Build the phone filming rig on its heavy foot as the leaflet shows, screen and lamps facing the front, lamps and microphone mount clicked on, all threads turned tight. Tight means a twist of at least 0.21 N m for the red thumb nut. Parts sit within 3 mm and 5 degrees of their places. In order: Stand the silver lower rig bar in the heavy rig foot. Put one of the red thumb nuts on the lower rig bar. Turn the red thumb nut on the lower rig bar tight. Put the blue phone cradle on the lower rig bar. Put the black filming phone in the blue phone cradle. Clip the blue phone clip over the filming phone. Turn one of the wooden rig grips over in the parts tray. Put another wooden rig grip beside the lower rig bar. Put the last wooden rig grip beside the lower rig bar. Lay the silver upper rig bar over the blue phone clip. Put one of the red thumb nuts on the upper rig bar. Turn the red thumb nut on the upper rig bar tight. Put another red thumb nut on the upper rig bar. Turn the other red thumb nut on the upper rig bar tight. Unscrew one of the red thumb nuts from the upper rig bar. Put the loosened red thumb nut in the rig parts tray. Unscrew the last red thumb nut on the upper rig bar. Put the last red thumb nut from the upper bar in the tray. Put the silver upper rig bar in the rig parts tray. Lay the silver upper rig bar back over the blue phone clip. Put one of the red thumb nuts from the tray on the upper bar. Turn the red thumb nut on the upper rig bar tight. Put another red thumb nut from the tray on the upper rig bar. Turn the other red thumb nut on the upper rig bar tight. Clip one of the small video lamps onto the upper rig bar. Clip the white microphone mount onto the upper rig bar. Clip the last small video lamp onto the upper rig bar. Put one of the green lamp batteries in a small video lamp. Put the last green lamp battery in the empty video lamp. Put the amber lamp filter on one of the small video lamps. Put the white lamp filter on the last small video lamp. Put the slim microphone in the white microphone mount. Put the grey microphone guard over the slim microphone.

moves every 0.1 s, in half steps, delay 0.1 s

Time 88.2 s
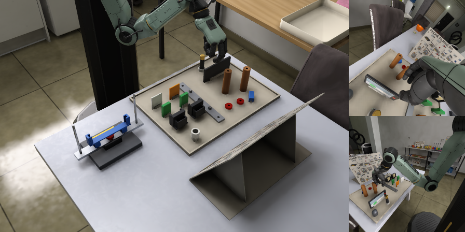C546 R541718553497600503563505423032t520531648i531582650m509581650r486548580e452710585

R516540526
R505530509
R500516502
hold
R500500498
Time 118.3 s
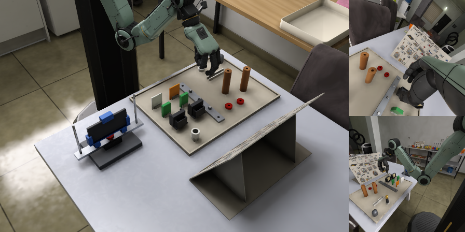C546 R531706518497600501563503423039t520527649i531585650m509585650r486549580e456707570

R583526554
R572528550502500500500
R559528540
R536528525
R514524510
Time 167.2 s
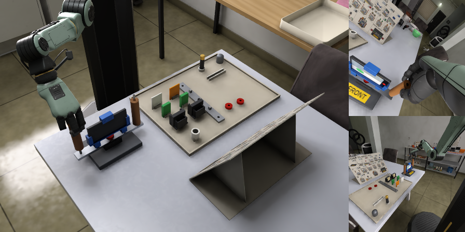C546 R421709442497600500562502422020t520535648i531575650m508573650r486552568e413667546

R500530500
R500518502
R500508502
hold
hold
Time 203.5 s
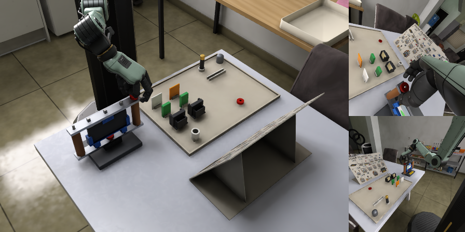C546 R467705478500600500593500464051t519521649i531591650m508591650r487548579e424674565

R526500512
R528498512
R531500503t503507500
R531500489t502510500
R525500478t500512499
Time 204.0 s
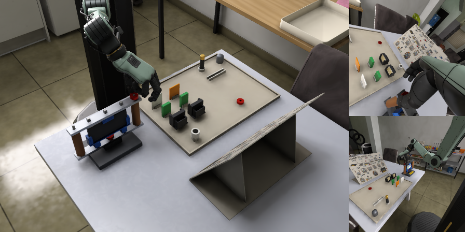C546 R474706480500600501593501464058t521514649i531591650m508591650r487548579e426674565

R514498470t496512499
R501498467t493509499
R487498468498498500500t490505499
R476500473t491499499
R470502486t493495500
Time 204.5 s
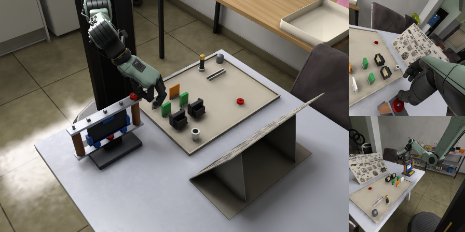C546 R477705473500600501593501464041t522531648i531591650m508591650r487548579e428672559

R468500501t495491501
R472500514t499491501
R479500523t502490501
R492500528t504493501
R503502530t506495501
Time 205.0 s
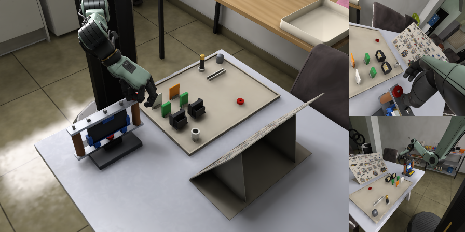C546 R470705473500600500593500464049t513523648i531591650m508591650r487548579e426673560

R514500526t506499501
R523500521t506502500
R529500508t504504500
R530500497t503506500
R526500484t501508500
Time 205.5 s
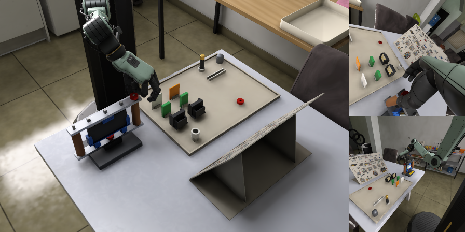C546 R474706480499600500593501464058t521514649i531591650m508591650r487548579e426674565

R520498475t498509500
R509498466t495511499
R501498464t492513499
R509498464t490513499
R513500466t484511499
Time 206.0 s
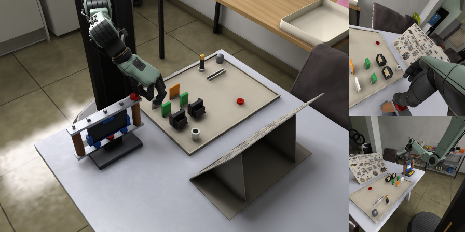C546 R478705475499600501593501464054t533518649i531591650m508591650r487548579e428673560

R494500462t482508498
R470500460t480506498
R449500469t477499499
R437500483t474490501
R436504504t474478504
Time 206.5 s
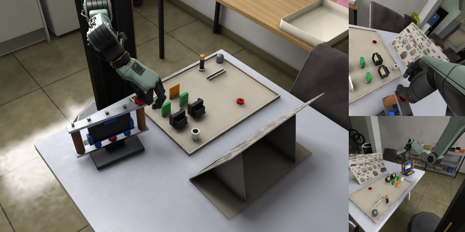C546 R476705470500600501593500464028t533544644i531591650m508591650r487548579e428671556

R441508521t471468505
R467504537t487480501
R487504548t507496501m500491498
R494506539t514502501i499498499m501483497
R493504519t511503501m500479497
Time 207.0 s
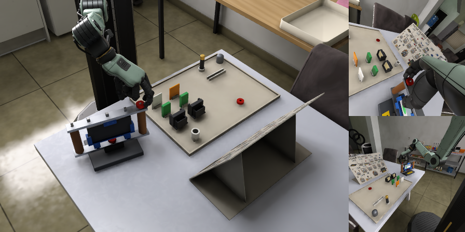C546 R467705476501600499593499464061t508518648i531591650m508606651r487548579e424674564

R494500501t505502500m499484497
Ri500501500
R499500496m499496499
R500488498m499500500
R498476498m499503501
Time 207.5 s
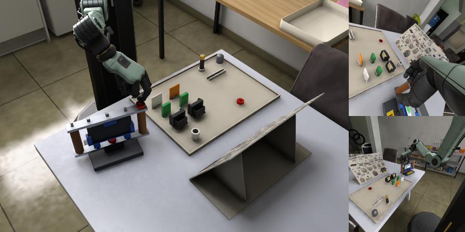C546 R466705479500600500594500465046t519522648i531591650m509583647r487548579e424675565

R498474498m500506502
R498480498m500507502
R500490500
hold
hold
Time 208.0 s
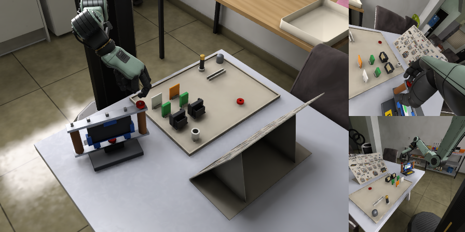C546 R466700478500600500593500464050t519522648i531591650m508590650r487548579e424674563

hold
R508500485
R518500471
R523502466
R523502464
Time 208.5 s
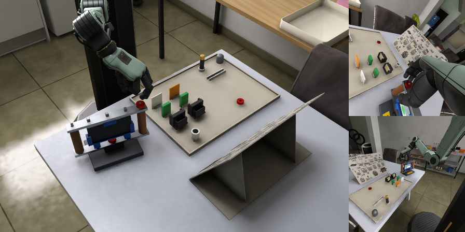C546 R468700475500600500593501464050t519522648i531591650m508590650r487548579e425673560

R520508469
R514514476
R506522487
R502524498
R500516502
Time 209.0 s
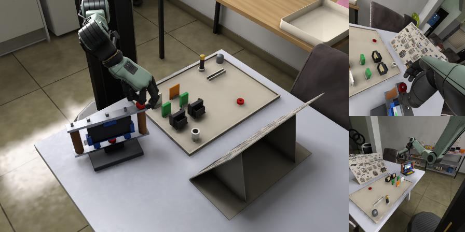C546 R472703468499600501593501465050t519522648i531591650m508590650r487548579e427671554

hold
hold
R500500500500472500500t500502500i500499500m500498500
R500500500500442500500t500505500i500496500m500495500
R500500498502432500500
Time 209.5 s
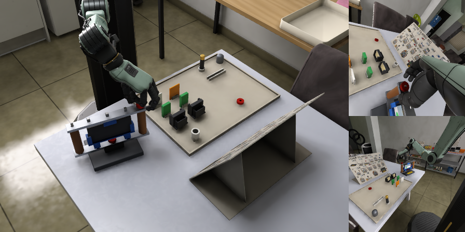C546 R472705468499600500596501473049t519522648i531591650m508590650r487548579e427670553

R500500498502436500500t500504500i500496500m500496500
R500498500500460500500t500499500i500499500m501500500
Rt500503500i500499500m500498500
Rt500500501m500499500
Rt501500500i500501500
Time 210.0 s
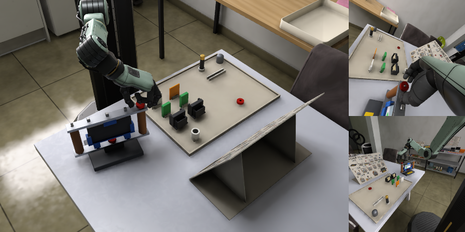C546 R472705468499600500599501516040t519526648i531586650m508585650r487548579e429665541

Rt500504499i500497500m500497499r500500499
R500504498t500503500i500498500m500499500r500500501
R498504500i500501500
Rt500505500i500499500m500498500r500500499
Rt500499500i500501500m500501500r500501500
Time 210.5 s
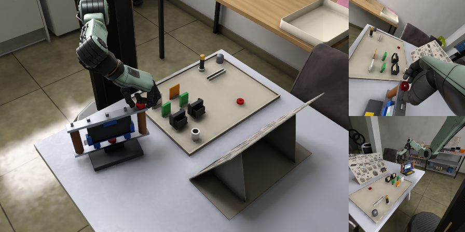C546 R472706468499600500599501516035t519530649i531585650m508583650r487548580e429665541

R500500500t500499500i500497500m500501500r500500501
Ri500498500r500500501
Rt500502500i500499500m500499500
Rt500505500i500497500m500496500
R500500500i500496500m500496500
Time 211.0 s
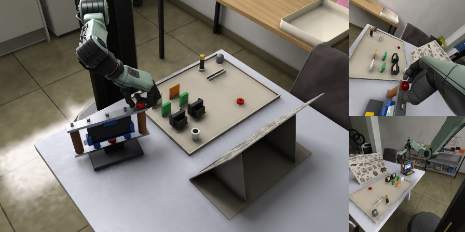C546 R472706468499600500599501516032t519531649i531583650m508582650r487549580e429665541

Rt500504500m500496500
Rt500499500i500496500m500496500
Ri500496500m500496500
Ri500496500m500495500
Ri500499500m500501500
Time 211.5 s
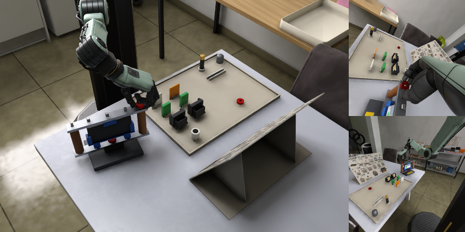C546 R472706468499600500599501516024t519533649i531577650m508576650r487549580e429665541

Rt501510498i500497499m500497498r500500498
Rt501517496i499494498m500493497r500500496
Rt501518495i499493498m500492497
Rt501517495i499491497m500491497r500500496
Rr500500497
Rt501517495r500500497
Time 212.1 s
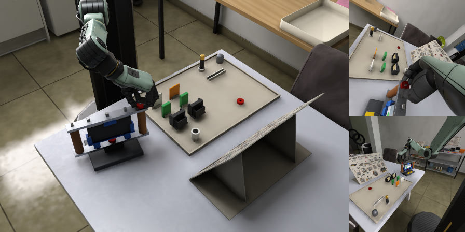C546 R472706468499600500599501516020t520537648i531575649m508575649r487549576e429665541

Rt502518495m499491497r500501497
R500500502500504500500t502519494r500501497
R500500502500532500500i498491497r500501497
R500500500500562500500t502520493m500491496r500501497
R500500500500576500500t502521493i498490497m500491496r500501497
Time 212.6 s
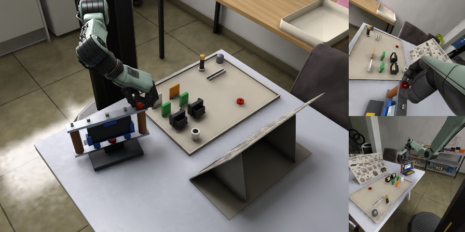C546 R472706468499600500600501505019t520537648i531575649m508574649r487550571e428666544

R500500502500578498500t502523493i498489497m500489496r500501498
R500500500500576498500r500501499
R502500500498574500500t503523492
R502500500498570502500m499489495
R502500500498568500500
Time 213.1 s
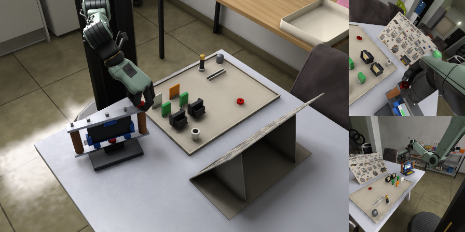C546 R472706468500600501578500438019t519537648i531574649m508574650r486551568e427674563

R502498500498550500500
hold
R500500498500504500500
hold
hold
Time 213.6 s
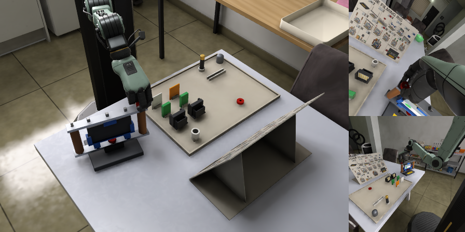C546 R472706468501600501551500414018t519537648i531574649m507574649r487551567e427675569

R500498500500516502500
R500498500500544502500
R502500500500560500500
R500498500498564500500
R500498500500564500500
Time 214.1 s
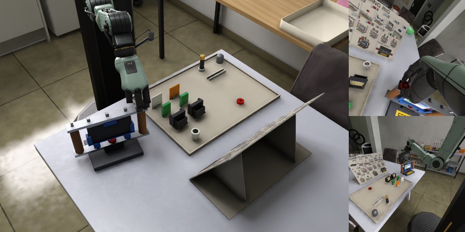C546 R472706468501600501526501403018t519537648i531574649m507574649r487551567e428676571

R502500498500560500500
R500498498500536502500
R500498498500512502500
hold
hold
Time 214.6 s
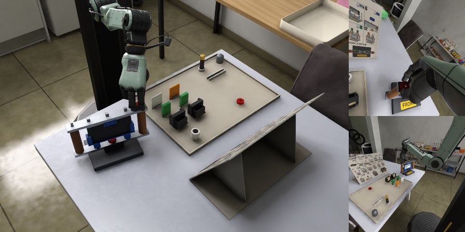C546 R472706468501600500484500401018t519537648i531574649m507574649r487551567e432675570

R500498498500530500500
R500498500500562500500
R500500498500574500500
R500500498502578500500
R500498500502568502500
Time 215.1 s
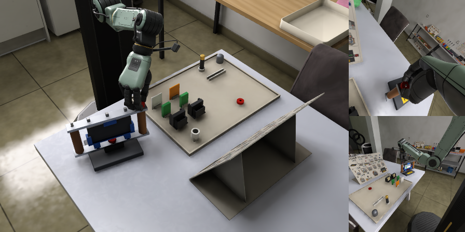C546 R472706468501600499449500414018t518537648i531574649m507574649r487551567e437673566

R498498500502538502500t506523493i498489496
hold
R498498500
hold
Rt504515496i498494498m500494498
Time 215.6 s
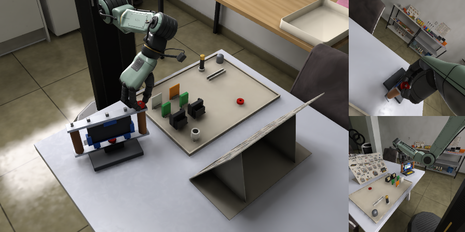C546 R472706468501600500425500434018t517537648i531573649m507574649r487551567e443670559

Rt501503500i500499500m500499500
Rt500499500i500501500m500501500
hold
Ri500501500m500501500
Rt500500499i500501500m500501500
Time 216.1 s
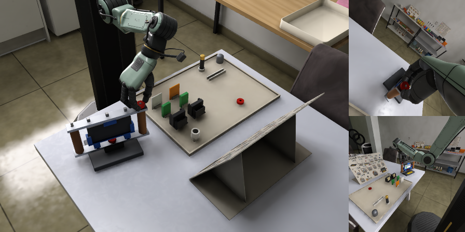C546 R472706468501600500425500434023t517534648i532575650m507576650r487551567e443670559

Rt500497500i500504500m500504500
Rt502494500i499508500m500507500r500498505
Rr500499506
Rt502497500r500499506
Rr500499506
Rm501501500r500499506
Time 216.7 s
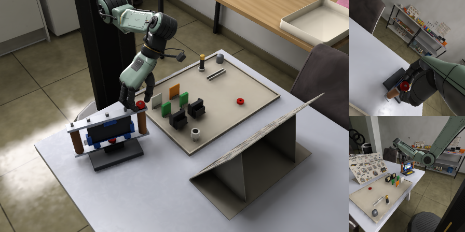C546 R472706468501600500425500434036t519528648i531583650m508583650r487550573e443670559

R500500500500488500500r500499504
R500500500500454500500
R498500500500428500500
R496500503500424500500
R498500500498426498500
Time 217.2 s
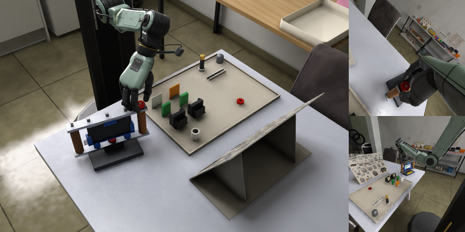C546 R472706468500600501448501414037t519528648i531584650m508583650r487548579e438673564

R500500500498428498500
R500500500500432498500
R500500500500434498500
R498500500500434498500
R498500500500436498500
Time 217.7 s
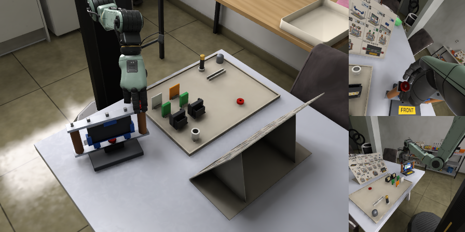C546 R472706468500600501513501401037t519528648i531584650m508583650r487548579e429676571

R500500498500436498500
R500500498500434498500
R498500500500432500500
R498498500500430500500
R500500500500430498500
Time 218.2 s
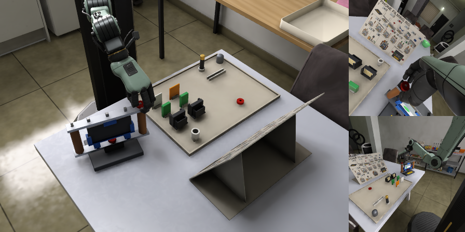C546 R472706468499600500569501428037t519528648i531584650m508583650r487548579e427675566

R500500498502446498500
R500498498502474500500
R500498500
hold
hold
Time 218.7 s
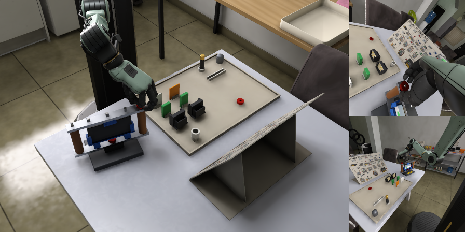C546 R472706468500600500591500460037t519528648i531584650m508583650r487548579e427672557

R500502502i500501500
R500502502t501505500i500499500m500498500
Rt500501500i500499500m500499500
R500500502t500502500m500498500
Rt500499500m500501500
